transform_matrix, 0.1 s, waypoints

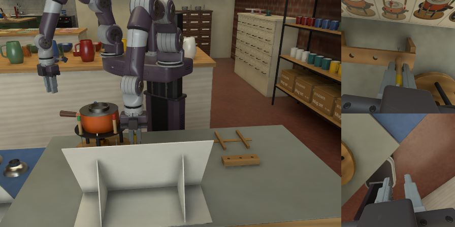R 387 -266 238, -1 0 -100, 10 -99 0, 25. L 437 301 146, 0 0 -100, 59 -81 0, 13. Base. Camera 1108 936 645, -75 -54 -38, -58 82 -1
right matrix: 0.995 0.102 -0.006 0.387 0.102 -0.995 0.000 -0.266 -0.006 -0.001 -1.000 0.238; gripper: 0.025
left matrix: 0.806 0.592 -0.002 0.437 0.592 -0.806 0.003 0.301 0.000 -0.004 -1.000 0.146; gripper: 0.013
base: 0.000 0.000 0.000

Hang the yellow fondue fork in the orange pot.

right matrix: 0.995 0.102 -0.006 0.387 0.102 -0.995 0.000 -0.267 -0.006 -0.001 -1.000 0.238
left matrix: 0.808 0.589 -0.005 0.437 0.589 -0.808 0.000 0.301 -0.004 -0.003 -1.000 0.174; gripper: 0.000
base: 0.000 0.000 -0.001
